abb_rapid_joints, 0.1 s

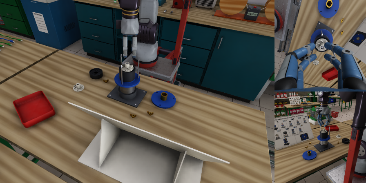R joints -11 -6 120 -1 65 -18, 658 65 243, 1 -1 -100, 88 48 0, 23, tips 18 -20 146, 18 19 146, -18 19 146, -18 -19 146. Torso joints 329. Base. Camera 1255 375 611, -68 -30 -66, -43 90 3
MoveAbsJ [-10.8,-5.7,120.5,-0.7,65.0,-17.7], vmax, fine, tool0;
g_MoveTo 23.4;
Set_thumb [18.1,-20.5,145.9];
Set_index [18.4,19.0,145.7];
Set_middle [-18.4,18.7,145.7];
Set_ring [-18.4,-18.8,145.8];
Set_torso [328.7];
Set_base [0.0,0.0,0.0];

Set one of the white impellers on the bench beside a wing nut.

MoveAbsJ [-12.0,-3.5,123.5,-0.2,59.7,-17.7], vmax, fine, tool0;
g_MoveTo 28.2;
Set_thumb [18.1,-21.6,146.6];
Set_index [18.4,21.1,146.5];
Set_middle [-18.4,20.7,146.6];
Set_ring [-18.4,-20.9,146.3];
Set_base [0.1,0.1,0.0];
